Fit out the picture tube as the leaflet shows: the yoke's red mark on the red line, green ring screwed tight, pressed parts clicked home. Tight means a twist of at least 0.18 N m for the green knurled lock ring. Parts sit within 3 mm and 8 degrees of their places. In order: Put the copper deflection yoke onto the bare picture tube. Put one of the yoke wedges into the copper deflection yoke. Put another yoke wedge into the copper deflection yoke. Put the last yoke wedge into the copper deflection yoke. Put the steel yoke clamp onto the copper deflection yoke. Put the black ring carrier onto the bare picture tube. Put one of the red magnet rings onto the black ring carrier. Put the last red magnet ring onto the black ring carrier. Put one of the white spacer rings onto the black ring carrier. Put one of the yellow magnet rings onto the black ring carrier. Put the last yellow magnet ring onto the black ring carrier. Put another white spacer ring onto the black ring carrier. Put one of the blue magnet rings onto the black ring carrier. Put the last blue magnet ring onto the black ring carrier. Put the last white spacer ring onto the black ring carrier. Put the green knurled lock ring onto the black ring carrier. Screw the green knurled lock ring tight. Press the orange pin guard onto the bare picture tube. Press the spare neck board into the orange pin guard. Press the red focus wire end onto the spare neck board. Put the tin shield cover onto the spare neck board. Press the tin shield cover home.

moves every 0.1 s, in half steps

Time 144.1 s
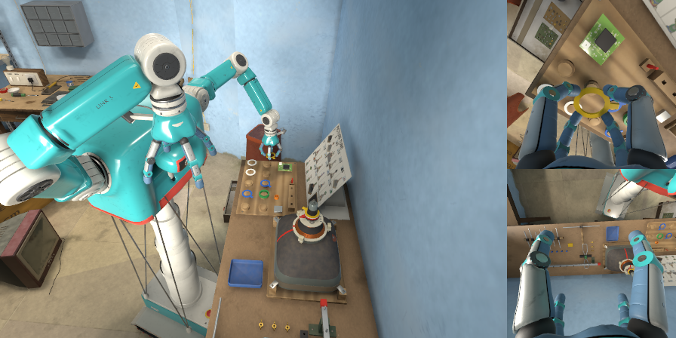C539 R469594372500600500581500559126t500427623i572500623m500572623r428500623e410574346 L527734568503600497598496480045t500530622i529500622m500472623r471500622e484627596

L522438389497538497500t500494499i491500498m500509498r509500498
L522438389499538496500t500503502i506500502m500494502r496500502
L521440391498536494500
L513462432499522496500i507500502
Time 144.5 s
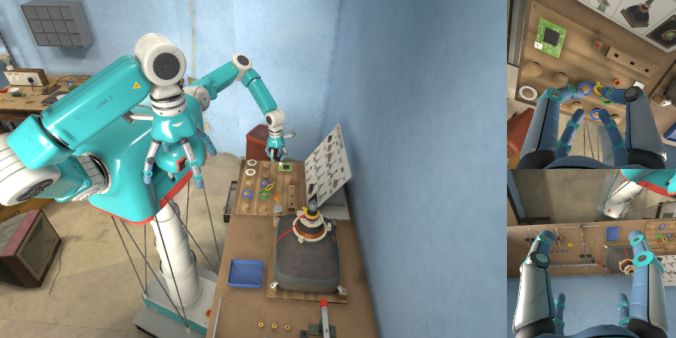C539 R469594372500600500581500559126t500427623i572500623m500572623r428500623e410574346 L532721543506600495588492453040t500528623i526500622m500475622r474500622e489629593

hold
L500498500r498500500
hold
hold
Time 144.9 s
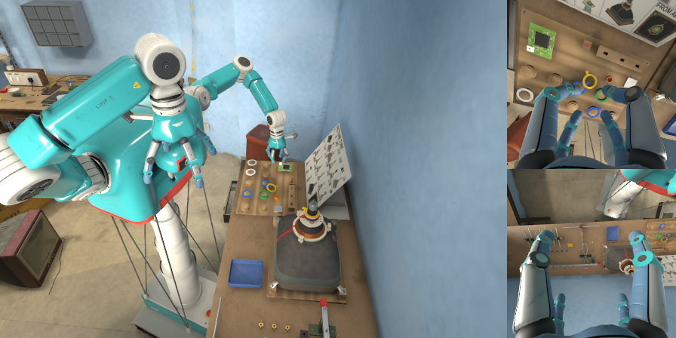C539 R469594372500600500581500559126t500427623i572500623m500572623r428500623e410574346 L533719540506600494586492450045t500529623i529500623m500471623r471500623e490630593

hold
Li502500501m500499500r499500501
Lt500508503i514500503m500491503r487500503
Lt500521504i534500503m500479504r467500502
